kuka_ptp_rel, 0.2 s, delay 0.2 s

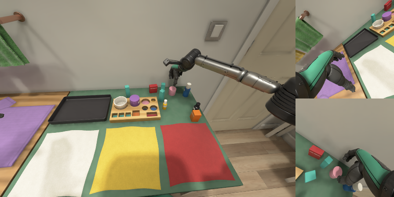R joints 89 40 -85 72 60 -55 40, 694 -219 892, 3 1 -100, 100 1 3, 59, tips 15 11 124, 24 85 125, 6 85 125, -10 40 65, -21 39 59. L joints 107 125 -83 136 89 -67 11, 330 432 1009, -1 1 -100, -100 0 1, 96, tips 15 12 123, 21 -106 124, 4 -106 125, -13 -107 122, -28 -104 102. Torso joints 227. Base. Head -5 36. Camera 149 -8 1281, 71 -7 -70, -9 -100 1

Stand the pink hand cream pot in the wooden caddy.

R: PTP_REL {A1 -1.92, A2 -1.00, A3 -0.17, A4 -1.82, A5 -1.11, A6 2.07, A7 0.23}
R: GRIP(61.7)
L: PTP_REL {A1 -0.02, A2 -0.07, A3 0.01, A4 0.01, A5 -0.04, A6 -0.02, A7 0.09}
